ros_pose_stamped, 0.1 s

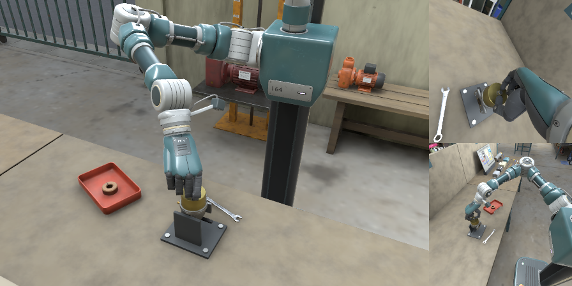R 576 -99 135, 0 1 -100, 80 60 1, 7, tips 18 31 106, 18 63 108, 6 43 74, -10 40 66, -22 39 59. Camera 1126 169 686, -77 -30 -56, -37 93 1
pose: {position: {x: 0.5756, y: -0.0987, z: 0.1353}, orientation: {x: -0.445, y: -0.895, z: -0.003, w: 0.001}}
gripper: {position: 0.0066}
thumb: {thumb_x: 0.0178, thumb_y: 0.0314, thumb_z: 0.1061}
index: {index_x: 0.0177, index_y: 0.0630, index_z: 0.1079}
middle: {middle_x: 0.0063, middle_y: 0.0432, middle_z: 0.0741}
ring: {ring_x: -0.0099, ring_y: 0.0400, ring_z: 0.0661}
little: {little_x: -0.0216, little_y: 0.0387, little_z: 0.0594}

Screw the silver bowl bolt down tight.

pose: {position: {x: 0.5755, y: -0.0989, z: 0.1350}, orientation: {x: -0.445, y: -0.895, z: -0.003, w: 0.001}}
gripper: {position: 0.0054}
thumb: {thumb_x: 0.0179, thumb_y: 0.0330, thumb_z: 0.1061}
index: {index_x: 0.0182, index_y: 0.0608, index_z: 0.1079}
middle: {middle_x: 0.0062, middle_y: 0.0434, middle_z: 0.0744}
ring: {ring_x: -0.0099, ring_y: 0.0400, ring_z: 0.0656}
little: {little_x: -0.0214, little_y: 0.0387, little_z: 0.0595}
